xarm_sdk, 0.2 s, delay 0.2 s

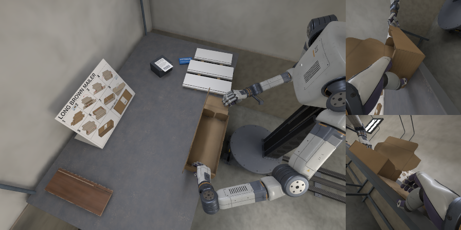R 396 -10 8, 65 44 -62, 51 34 79, 34, tips 15 22 124, 21 71 125, 4 71 125, -13 72 122, -28 74 109. L 538 458 27, 49 -22 -84, 24 96 -11, 4, tips 13 -43 124, 21 -62 124, 4 -62 125, -12 -62 121, -28 -63 109. Base. Camera 610 689 982, 10 -49 -86, -98 -20 0
right.set_servo_cartesian([396.0, -9.7, 7.6, 128.0, -0.2, 123.8])
right.set_gripper_position(300)
right.move_thumb(14.6, 22.4, 124.0)
right.move_index(21.0, 71.5, 125.0)
right.move_middle(3.9, 71.1, 125.0)
right.move_ring(-12.6, 71.8, 121.8)
right.move_little(-27.5, 73.9, 109.4)
left.set_servo_cartesian([538.2, 458.1, 26.8, -172.5, 31.6, 170.0])
left.set_gripper_position(35)
left.move_thumb(13.3, -43.1, 123.5)
left.move_index(21.1, -62.1, 124.2)
left.move_middle(3.9, -62.0, 124.7)
left.move_ring(-12.1, -62.3, 121.4)
left.move_little(-27.6, -63.2, 109.5)
base.move(0.0, 0.0, 0.0)

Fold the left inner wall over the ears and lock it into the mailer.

right.set_servo_cartesian([405.7, -0.4, 52.0, 128.1, -0.2, 123.8])
right.move_thumb(14.6, 22.5, 124.0)
right.move_index(21.3, 72.3, 125.0)
right.move_little(-27.4, 74.3, 109.4)
left.set_servo_cartesian([538.4, 458.1, 27.1, -172.1, 31.7, 170.2])
left.set_gripper_position(0)
left.move_thumb(16.3, -71.7, 108.7)
left.move_index(20.2, -50.1, 119.5)
left.move_middle(3.8, -54.1, 120.9)
left.move_ring(-11.8, -58.6, 120.4)
left.move_little(-27.9, -60.5, 108.5)
